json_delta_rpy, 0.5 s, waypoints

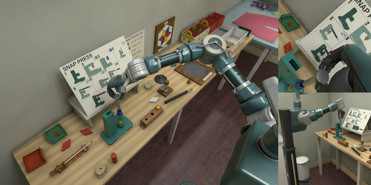R 646 8 1114, 0 -1 -100, 98 21 0, 25, tips 15 27 124, 24 66 126, 7 67 125, -10 43 56, -22 41 51. Base. Camera 229 399 1771, 39 -54 -75, -80 -60 1

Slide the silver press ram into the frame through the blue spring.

{"arm": {"position": {"x": 0.6, "y": 0.4, "z": -55.2}, "rotation": {"roll": 1.4, "pitch": -0.7, "yaw": 0.0}, "grip": 0.10, "thumb": {"thumb_x": 1.3, "thumb_y": 18.2, "thumb_z": -5.2}, "index": {"index_x": -1.1, "index_y": -10.0, "index_z": -2.5}, "middle": {"middle_x": -0.4, "middle_y": -9.4, "middle_z": -3.3}, "ring": {"ring_x": -0.2, "ring_y": 0.3, "ring_z": -0.2}, "little": {"little_x": 0.6, "little_y": -0.5, "little_z": 0.9}}, "base": {"forward": 0.1, "left": 0.0, "turn_left": 0.0}}
